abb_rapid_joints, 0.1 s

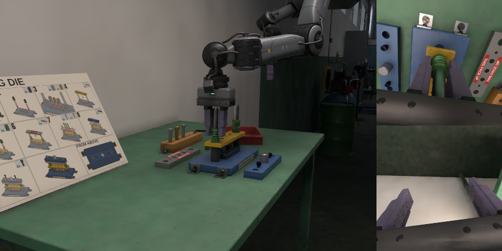R joints 48 73 -84 133 -72 -32 145, 245 -306 1067, 0 0 -100, 0 100 0, 94. L joints 9 19 55 68 -54 -87 -106, 336 622 959, 0 0 -100, 98 -21 0, 28. Torso joints 677. Base. Camera 139 1605 1160, 27 -95 -18, -96 -27 0
T_ROB_R: MoveAbsJ [48.0,72.7,-83.9,133.1,-71.5,-31.8,144.5], vmax, fine, tool0;
T_ROB_R: g_MoveTo 94.0;
T_ROB_L: MoveAbsJ [9.0,18.5,55.1,67.9,-53.6,-86.5,-105.6], vmax, fine, tool0;
T_ROB_L: g_MoveTo 27.6;
Set_torso [677.0];
Set_base [0.0,0.0,0.0];

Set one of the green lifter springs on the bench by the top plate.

T_ROB_L: g_MoveTo 0.0;
Set_base [0.0,0.1,0.0];
